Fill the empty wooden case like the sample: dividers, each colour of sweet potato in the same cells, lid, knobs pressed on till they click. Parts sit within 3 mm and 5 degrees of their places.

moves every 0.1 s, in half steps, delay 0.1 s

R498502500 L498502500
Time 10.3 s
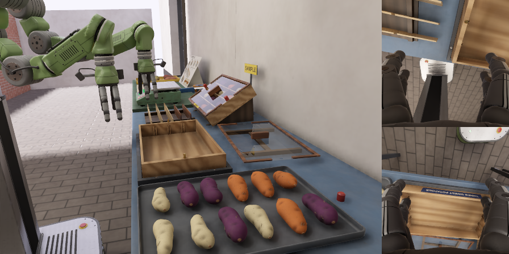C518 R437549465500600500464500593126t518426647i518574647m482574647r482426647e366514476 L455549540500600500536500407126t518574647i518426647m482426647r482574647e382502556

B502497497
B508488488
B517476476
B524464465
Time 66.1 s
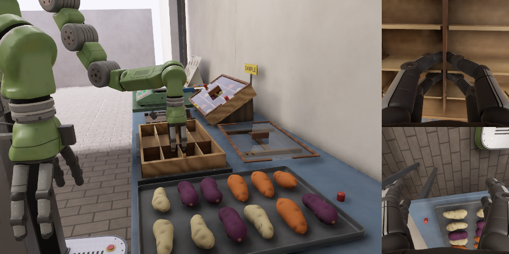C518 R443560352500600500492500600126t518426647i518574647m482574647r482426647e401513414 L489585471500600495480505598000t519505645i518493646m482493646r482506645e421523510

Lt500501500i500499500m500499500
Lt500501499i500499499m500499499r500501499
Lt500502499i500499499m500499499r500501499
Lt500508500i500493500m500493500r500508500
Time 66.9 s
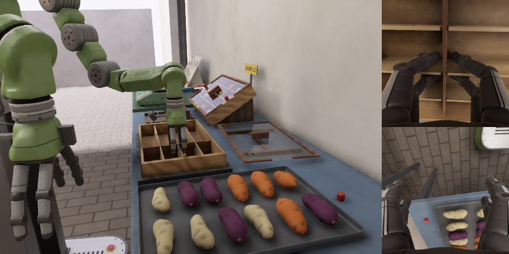C518 R443560352500600500492500600126t518426647i518574647m482574647r482426647e401513414 L489586471500600495480505598018t519517646i518483646m482483646r482517646e421523510

hold
hold
hold
hold
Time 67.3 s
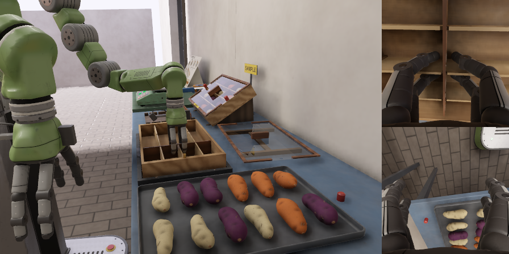C518 R443560352500600500492500600126t518426647i518574647m482574647r482426647e401513414 L489586471500600495480505598017t519516646i518483647m482483647r482517647e421523510

L499486502t500504500i500497500m500497500r500503500
L499468502500502500500
L499446509500510500500t500503500m500498500
L498434520500520500500
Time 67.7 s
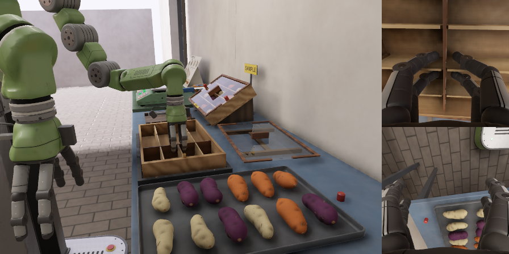C518 R443560352500600500492500600126t518426647i518574647m482574647r482426647e401513414 L489583471501600495481505598022t519519646i518481647m482481647r482519647e421523510

L501434550501528502500
L501446579502534501500
L503466604502536501500
L504484614502538501500
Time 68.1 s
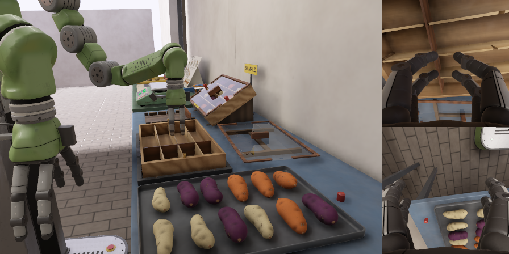C518 R443560352500600500492500600126t518426647i518574647m482574647r482426647e401513414 L490570480500600496499504600024t519520646i518480647m482480647r482520647e421523514

L504494620502538501500
L504500620502538499500
L503502618502538499500
L504504620502540499500
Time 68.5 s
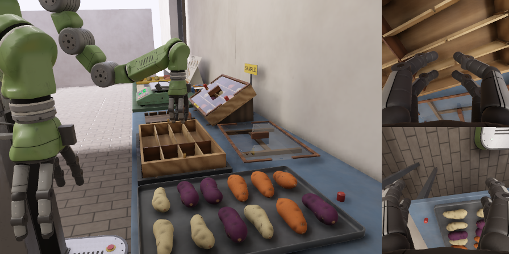C518 R443560352500600500492500600126t518426647i518574647m482574647r482426647e401513414 L491567503499600496525504597024t519520646i518480647m482480647r482520647e419525523

L503504618502538499500
L503502618504538499500
L503502618504538499500
L503502618502538499500
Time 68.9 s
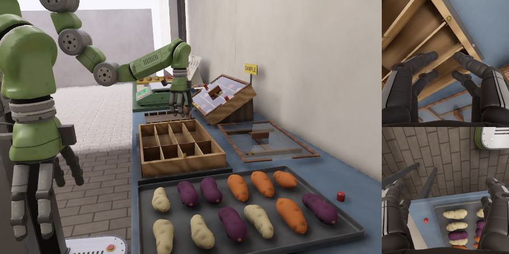C518 R443560352500600500492500600126t518426647i518574647m482574647r482426647e401513414 L492567531499600498553503585024t519520646i518480647m482480647r482520647e418524533

L503502618502540499500
L505500618502540499500
L505500618504538499500
L502502616504538499500
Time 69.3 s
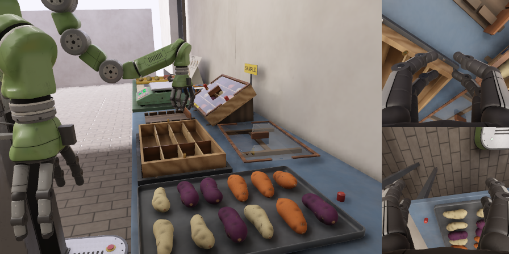C518 R443560352500600500492500600126t518426647i518574647m482574647r482426647e401513414 L493567552498600498572503569024t519520646i518480647m482480647r482520647e420523539

L504502616501538498500
L504502616501538498500
L504502616501538498500
L502504616502538499500
